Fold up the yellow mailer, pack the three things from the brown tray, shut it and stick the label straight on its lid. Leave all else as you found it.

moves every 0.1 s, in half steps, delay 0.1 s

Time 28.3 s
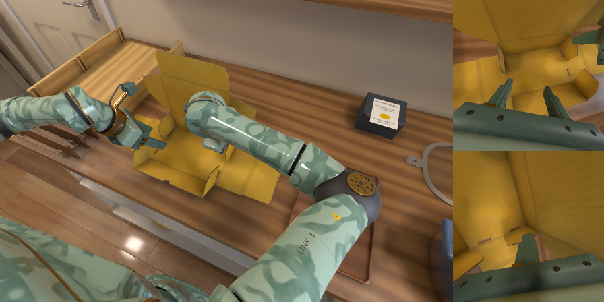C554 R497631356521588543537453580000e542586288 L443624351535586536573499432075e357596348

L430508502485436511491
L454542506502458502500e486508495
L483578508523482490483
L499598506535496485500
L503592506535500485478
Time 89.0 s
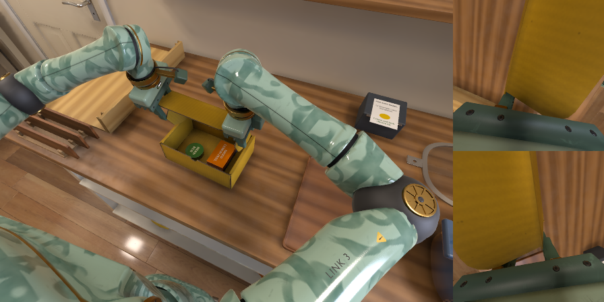C554 R507615340513595527542470586041e552577276 L454616364513595527462530412041e377587352

R474548454487498507500 L483548451488502505500
R479544464479498510500 L488542461481502510500
R484536473479498510500 L493532470479502510500
R488524483485496507500 L498520480485502507500
hold
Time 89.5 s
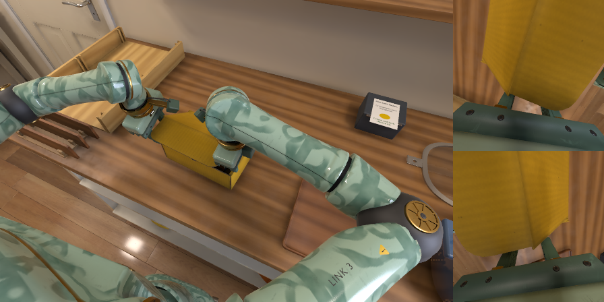C554 R502625331508598518544480588041e553580275 L450626355509598518461520410042e375591351

R506498497 L496496502
R522486498498498502503 L487482515498500502506
R528484495499498510500 L482444518494500503500
R521490492500496524500 L483398512486502503506e497420512
R515496493501496532500 L490376503482502506500e505400508
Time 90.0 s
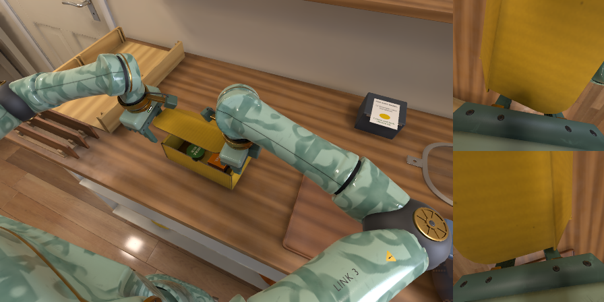C554 R506623330502599516543485589044e556580269 L447619357508599513460515410054e373582353

R514498495503496532503 L496378500482502506510e512396501
R508502503503496530500 L514406495482500504500e528418495
R501510514503498528503 L537444489480500504514
R497518530503498528500 L573482481478502506500
R492526543503496530500 L606506472478502506500
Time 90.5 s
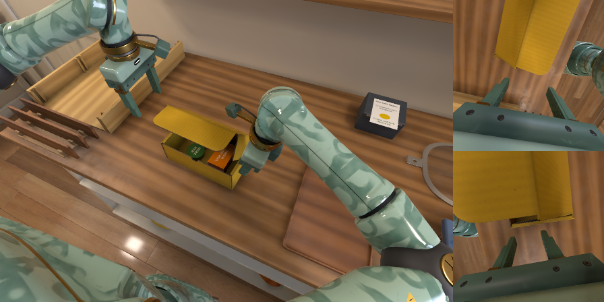C554 R508624332475595517543495590050e558586261 L451596356503600496459498409078e384564351

R493520537502496524500 L623520459484502503500
R495510516501500512500 L622526451492500501500e625518456
R496500502 L585520460
L536510479
L506502495
